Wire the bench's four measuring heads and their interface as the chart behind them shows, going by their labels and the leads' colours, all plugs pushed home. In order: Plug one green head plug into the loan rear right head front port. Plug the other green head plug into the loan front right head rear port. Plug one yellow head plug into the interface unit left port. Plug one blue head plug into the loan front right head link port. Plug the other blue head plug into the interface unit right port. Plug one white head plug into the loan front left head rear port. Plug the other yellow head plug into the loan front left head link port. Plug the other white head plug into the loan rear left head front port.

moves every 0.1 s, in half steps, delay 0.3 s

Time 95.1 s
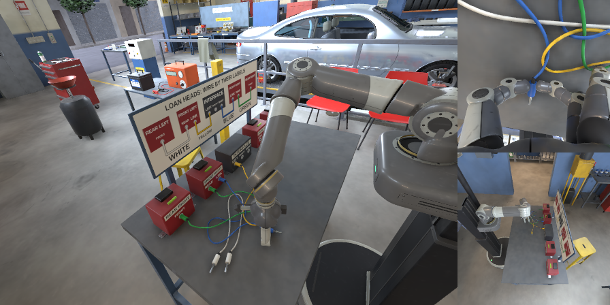C535 R519667359506599508516491598009t500481656i530614666m500513659r470604672e558552430

R503478501t500511495r500495503
R513464506498498501500r500495502
R526454512499492503500
R542456521499480504500
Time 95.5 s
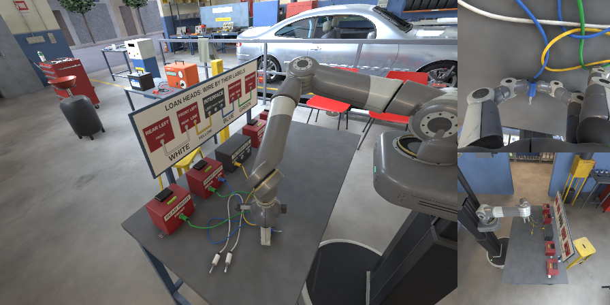C535 R519666359505599509516491598009t500481657i530611668m500513660r470600674e558552430

R554462527499470509500
R554468534500468511500e561458542
R549472536502466512500e559462536
R537478540502466512500
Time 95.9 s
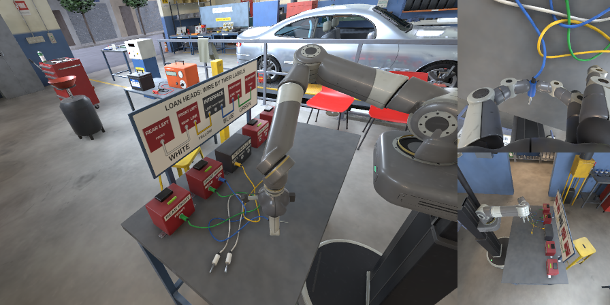C535 R526656363501600508506492600009t500482657i530608670m500513660r470595676e564544435

R530482542504466511500
R524484544505466509500
R520484546507466508500
R517486547506466506500
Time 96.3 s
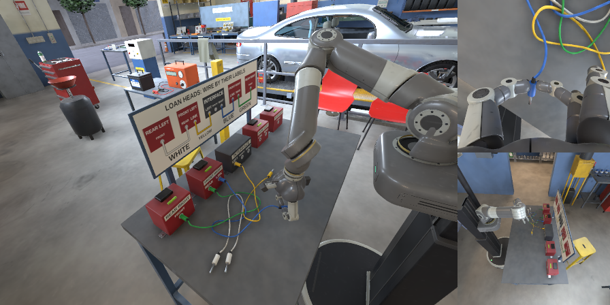C535 R536650371489599508480490598009t500482657i530608670m500513660r470595676e578534443

R514488546508466504500
R512488547508466499500
R510488545509466497500
R508488546509464495500
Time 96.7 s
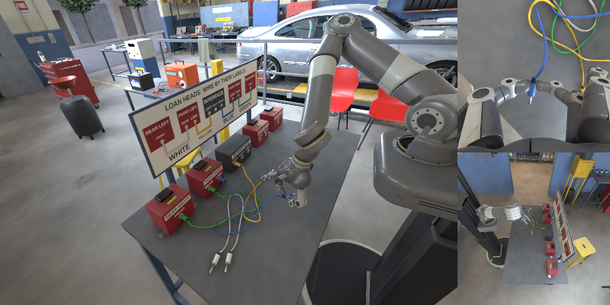C535 R540647382481598508455484588009t500482657i530608670m500513660r470595676e591525447

R505490545509464495500e543474502
R503490545508466497500e542476498
R503490545508466499500e540472492
R503492544511466500500
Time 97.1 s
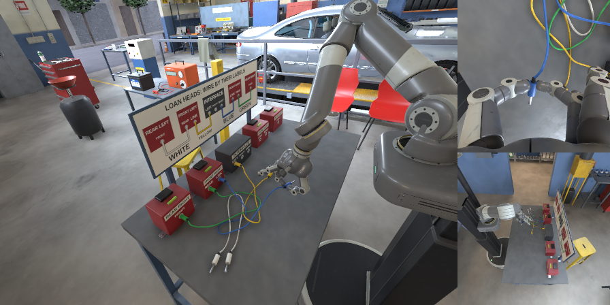C535 R542644392480598510432479571009t500482657i530608670m500513660r470595676e602517447

R501492544511466502500
R499494545511466502500
R499494545511466502500
R496494544511466502500
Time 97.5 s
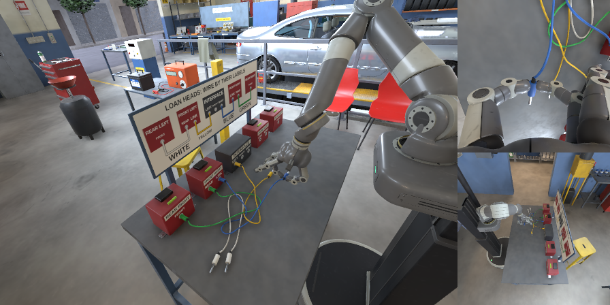C535 R542642402478597511416475548009t500482657i530608670m500513660r470595676e611511446

R494494544513466500500
R493496545512466498500
R490496544512466498500
R489496546511466496500
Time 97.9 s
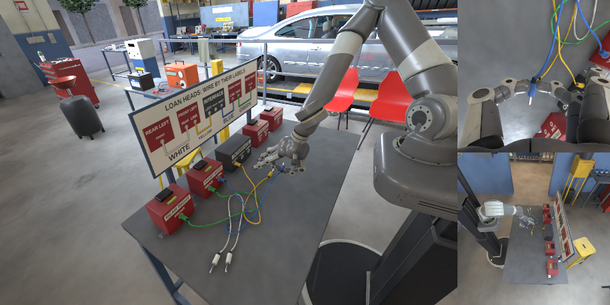C535 R542641412473595513407471521009t500482657i530608670m500513660r470595676e617506444

R489494546509466497500
R489494546509464497500
R489496548509464495500e508496497
R489496548506466494500e508502504
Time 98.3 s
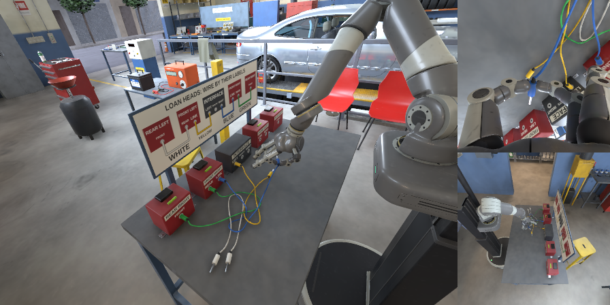C535 R539640422472595513404472493009t500482657i530608670m500513660r470595676e619502441

R488496549506466492500e509508507
R488498549503466490500
R488498549499466492500
R486500551497464492500
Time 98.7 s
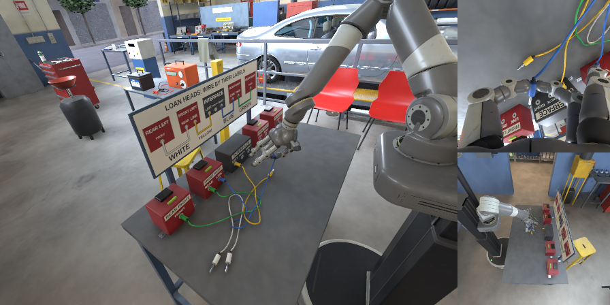C535 R537639433472595511409478465009t500482657i530608670m500513660r470595676e622500440

R486504551497464492500
R483508553495464493500
R481514553493464492500
R478526552491464493500
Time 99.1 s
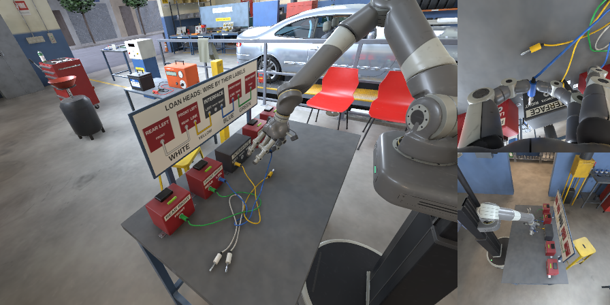C535 R534639444476597503420483442009t500482657i530608670m500513660r470595676e625506445

R476540547492466494500
R477552536492468496500e474576535
R480556526495472498500e472572529
R485552518497484499500
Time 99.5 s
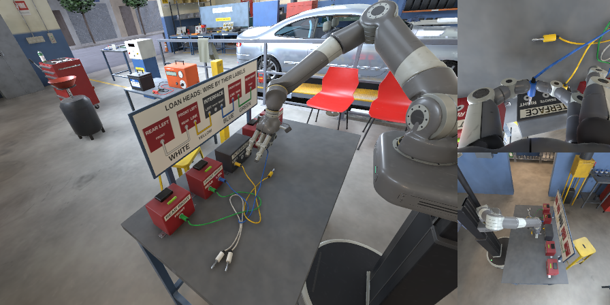C535 R530644455483598492438482423009t500482657i530608670m500513660r470595676e625520454

R491540510
R495522504502500499500
hold
R500500500
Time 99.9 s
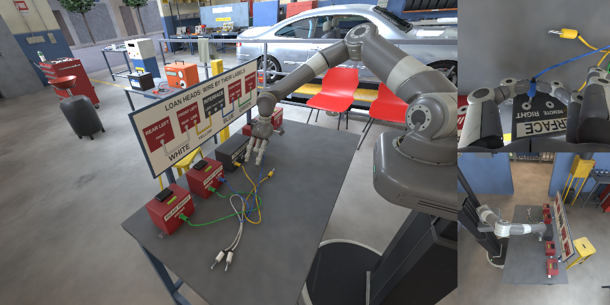C535 R526656460486598485451480415009t500482657i530608670m500513660r470595676e619535461

hold
hold
R498498505
R493496511
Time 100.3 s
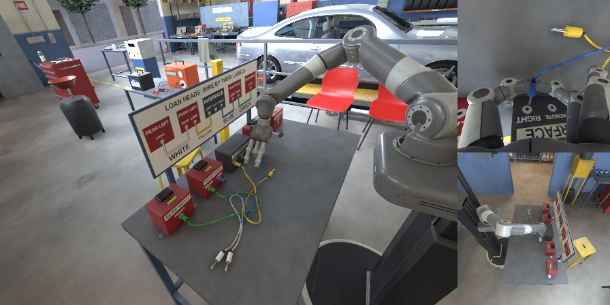C535 R525657461487598485451481415009t500482657i530608670m500513660r470595676e618537461

R489498512
R487500511
R486500509
R486498509
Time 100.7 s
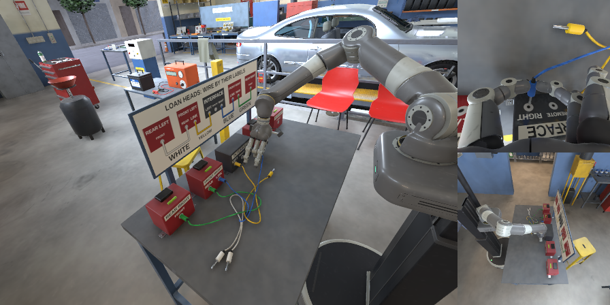C535 R524657462487598486451481415009t500482657i530608670m500513660r470595676e617537461

R485498512
R485500512
R488500508
R491498505501498502500
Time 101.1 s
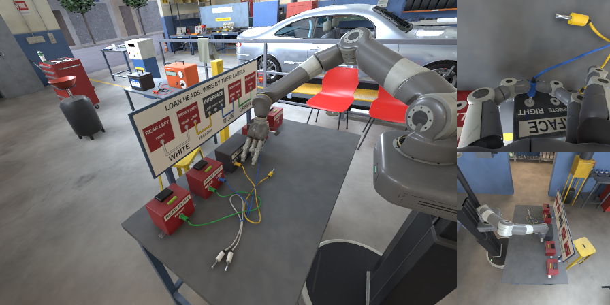C535 R522657464487598485451481415009t500482657i530608670m500513660r470595676e615539461

R496500501
hold
Rt500509496i500499501m500484492r500499500
Rt500504498m500493497
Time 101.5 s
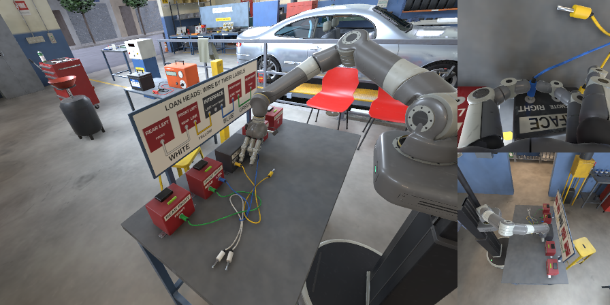C535 R520657466487598485452481415009t500482657i530608670m500513660r470595676e613540461

R500498500501500502500t500499500i500500499m500500499r500501500
R500498500501500504500t500498500i500501500m500501500r500501500
R502500499503500503500t500497499m500502499
R504502499508502510500t500496499m500503499
R508504497511502519500t500495500i500508494m500506499r500512494e544490504
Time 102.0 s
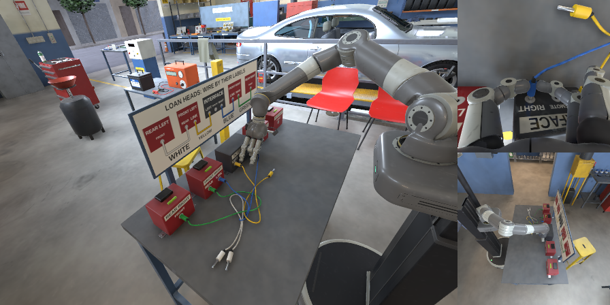C535 R520657466486598485452480415010t500481657i530606671m500514661r470595676e614540461

R511502494512502523500t500498501i500512491m500506500r500517491e550490504
R511502494513502525500i500512491m500504500r500520488
R508504493513502525500i500510492r500515489
R508504493512502523500i500506495r500511491
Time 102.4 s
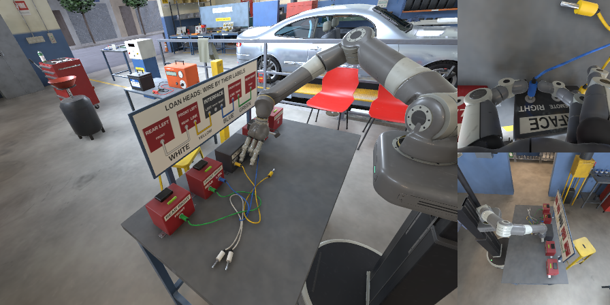C535 R520657466480597490452481414016t500478657i530608670m500517660r470596676e619538461

R507502495508502516500i500504496r500508493
R503500497
Rr500503497
hold
